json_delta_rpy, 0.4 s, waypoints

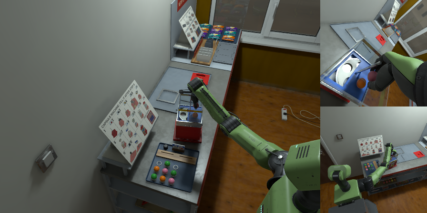R 501 -631 260, -19 12 -98, 19 -97 -15, 30, tips 15 24 124, 24 68 125, 7 69 126, -10 43 56. Base. Camera 335 426 1210, 26 -69 -67, -94 -34 -2

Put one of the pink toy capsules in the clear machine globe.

{"arm": {"position": {"x": 1.3, "y": -1.1, "z": -6.0}, "rotation": {"roll": 0.1, "pitch": -0.1, "yaw": -0.3}, "grip": 0.37, "thumb": {"thumb_x": 0.0, "thumb_y": -3.4, "thumb_z": -0.2}, "index": {"index_x": 0.4, "index_y": 3.5, "index_z": -0.1}, "middle": {"middle_x": 0.0, "middle_y": 3.6, "middle_z": -0.3}, "ring": {"ring_x": 0.0, "ring_y": -0.4, "ring_z": 0.4}}}
